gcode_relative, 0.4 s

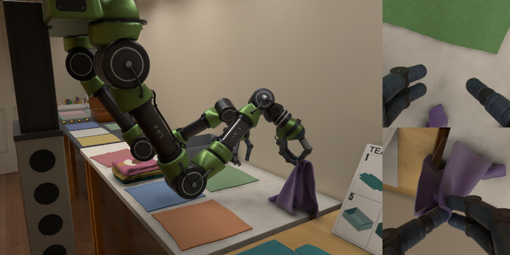R 640 -298 202, 37 1 -93, -39 91 -15, 0, tips 0 -6 140, 12 8 144, -12 8 144. L 627 -14 128, 9 0 -100, 98 18 9, 44, tips 0 31 145, 12 -30 147, -12 -29 147. Base. Camera -153 -1022 538, 47 86 -21, 88 -48 -3

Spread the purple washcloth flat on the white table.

T1 G91 G1 X1.6 Y0.1 Z5.4 A-0.5 B-0.6 C0.5 S0.0
T2 G91 G1 X-3.2 Y3.0 Z2.7 A0.0 B0.0 C0.2 S44.0
